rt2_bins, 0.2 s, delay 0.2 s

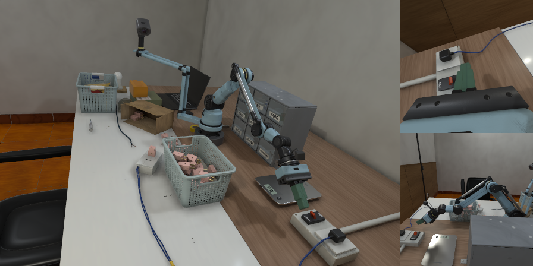R 436 475 107, 61 53 -59, 63 -78 -4, 0. Camera 1154 367 598, -85 -31 -42, -39 91 13

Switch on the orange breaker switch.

0 129 128 128 128 128 128 255
